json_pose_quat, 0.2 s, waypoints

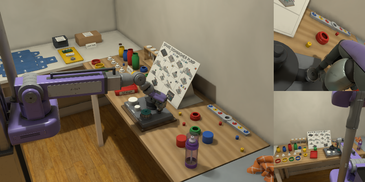R 692 -27 915, 0 0 -100, 95 -32 0, 0, tips 10 54 114, 17 56 121, 7 33 70, -8 29 64, -17 31 57. Base. Camera 207 -1366 1856, 22 84 -50, 96 -28 -5
{"arm": {"position": [0.692, -0.027, 0.915], "rotation": [0.001, 0.813, 0.583, -0.001], "gripper": 0.000, "thumb": [0.010, 0.054, 0.114], "index": [0.017, 0.056, 0.121], "middle": [0.007, 0.033, 0.070], "ring": [-0.008, 0.029, 0.064], "little": [-0.017, 0.031, 0.057]}, "base": [0.000, 0.000, 0.000]}

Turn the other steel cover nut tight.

{"arm": {"position": [0.689, -0.015, 0.915], "rotation": [-0.002, 0.810, 0.586, -0.001], "thumb": [0.019, 0.064, 0.106], "index": [0.023, 0.028, 0.106], "middle": [0.007, 0.034, 0.074], "ring": [-0.008, 0.030, 0.067], "little": [-0.016, 0.030, 0.058]}}
